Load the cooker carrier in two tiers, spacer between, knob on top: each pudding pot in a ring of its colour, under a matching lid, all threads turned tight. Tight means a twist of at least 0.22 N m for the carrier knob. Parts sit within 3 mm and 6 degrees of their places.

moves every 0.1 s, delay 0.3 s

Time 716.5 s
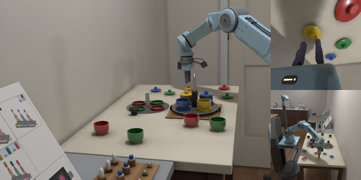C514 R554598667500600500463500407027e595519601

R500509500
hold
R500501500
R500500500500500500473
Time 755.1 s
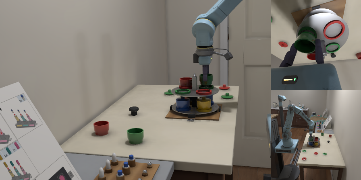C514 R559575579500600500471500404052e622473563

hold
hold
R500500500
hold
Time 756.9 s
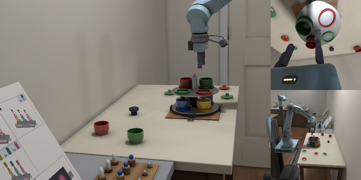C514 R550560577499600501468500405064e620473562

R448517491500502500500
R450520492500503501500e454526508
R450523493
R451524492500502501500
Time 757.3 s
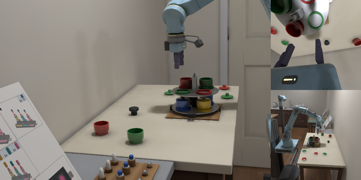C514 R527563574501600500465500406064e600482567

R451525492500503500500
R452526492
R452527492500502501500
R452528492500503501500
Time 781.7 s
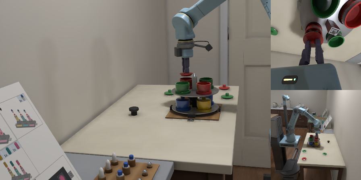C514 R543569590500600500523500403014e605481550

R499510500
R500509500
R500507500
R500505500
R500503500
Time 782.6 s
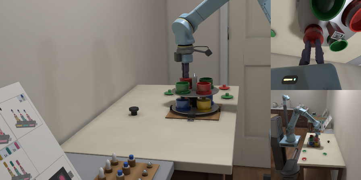C514 R542574590500600500523500403014e603483551

hold
hold
R500495499
R500487498
R508485503
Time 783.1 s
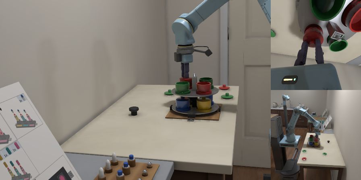C514 R542574590500600500523500403023e603483551

R522490513
R534501521
R538512524
R538519525500500500504
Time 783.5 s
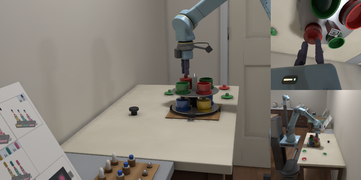C514 R544570590500600500523500403023e605481550

R538521525
R539522525
R538523524
R537524524
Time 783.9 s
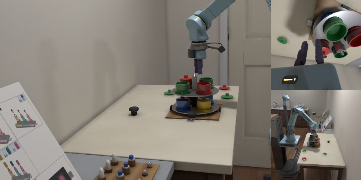C514 R562575602500600500523500403025e612481553

R536525524
R534525522
R530525519
R523522514
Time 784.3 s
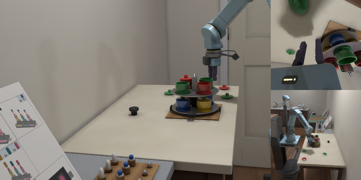C514 R579585612500600500523500403027e617484561

R513517509
R506511504
hold
hold
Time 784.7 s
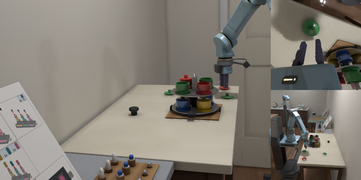C514 R590596620500600500523500403027e620488569

hold
hold
R501509501
R502517501
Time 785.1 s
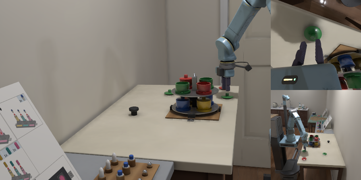C514 R591598620500600500523500403027e620488569

R502516501
R501509500
R500505500500500500473
R500501500
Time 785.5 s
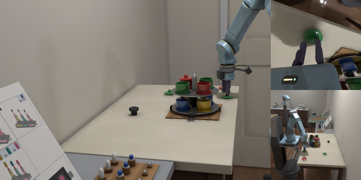C514 R592603620500600500523500403027e619490572

hold
hold
hold
hold
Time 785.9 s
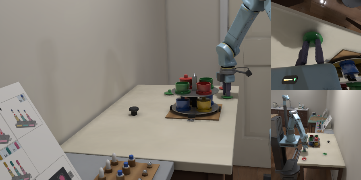C514 R592604621500600500523500403014e619491573

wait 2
R500492500
R499484499
R494474494
R488467489
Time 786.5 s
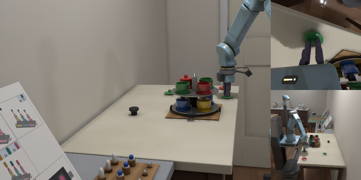C514 R592604621500600500523500403014e619490572

R481463483
R477464479
R473466476
R472468474
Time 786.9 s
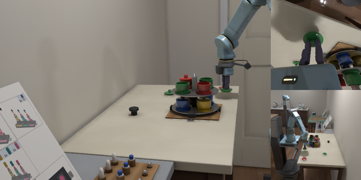C514 R588591617500600500523500403014e620484563

R471471473
R470473473
R469474472
R468475471
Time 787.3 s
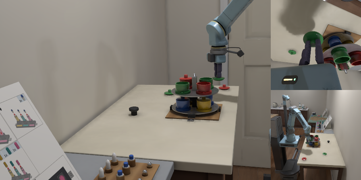C514 R576576606500600500523500403014e617478551

R467476471
R467478471
R467481470
R466485469
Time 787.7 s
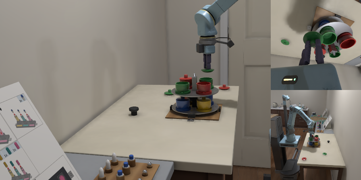C514 R562565594500600500523500403014e615476542

R465494469
R466504469
R474518476500500500500e484506507
R483527486
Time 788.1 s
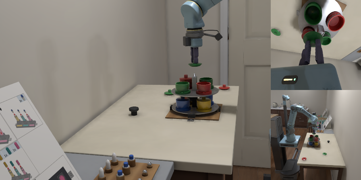C514 R547557581500600500523500403014e610476539

R492526494
R497518497
R500508499
hold
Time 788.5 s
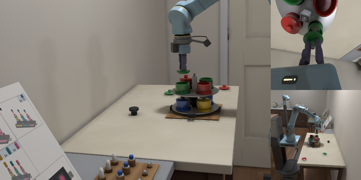C514 R537564572500600500522500403014e605478541

hold
R500503500
R500507499
R500509499
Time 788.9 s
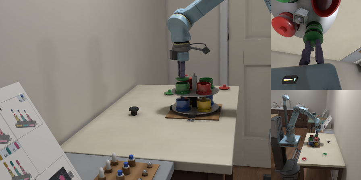C514 R536569571500600500523500403014e603479543

R500509500
R499508500
R500506500
hold
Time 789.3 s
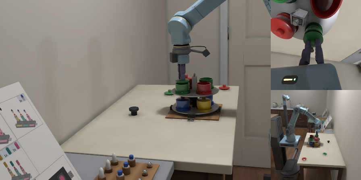C514 R536572571500600500523500403014e602480544

hold
hold
R500501500500500500510
R500501500500500500509
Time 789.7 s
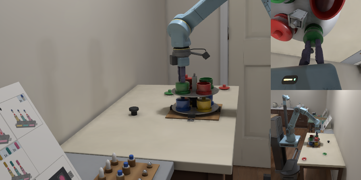C514 R536574571500600500523500403014e602480544

hold
hold
R500498500
R500490499
R501480500
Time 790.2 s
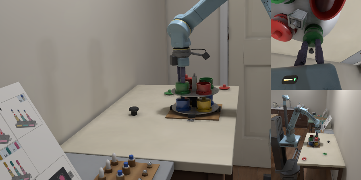C514 R536574571500600500522500403023e602480544

R506470508
R513466518
R521475531
R527490541500500500504
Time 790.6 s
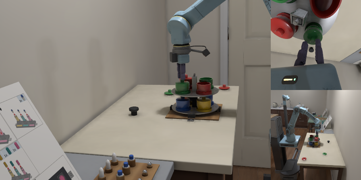C514 R537568571500600500523500403023e605478542

R530503547
R530509546
R529514545
R529516544
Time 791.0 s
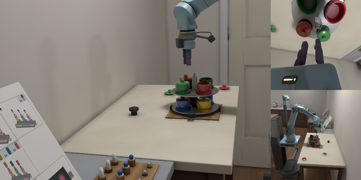C514 R545559584500600500523500403023e610477542

R529518544
R529519544
R528520543e508513530
R528521543
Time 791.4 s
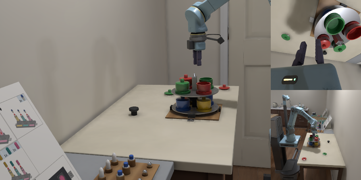C514 R559565603500600500523500403027e612480551

R528522544500500500500
R528522543
R528522542
R528522542
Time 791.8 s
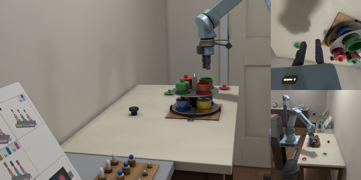C514 R573575625500600500523500403027e616487567

R528523543
R527523542
R524523537
R520522532
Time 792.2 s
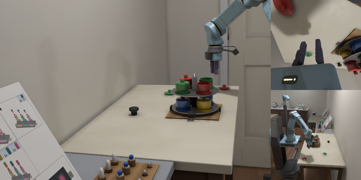C514 R586585644500600500523500403027e620497581

R514518522
R508514512
R503507505
hold
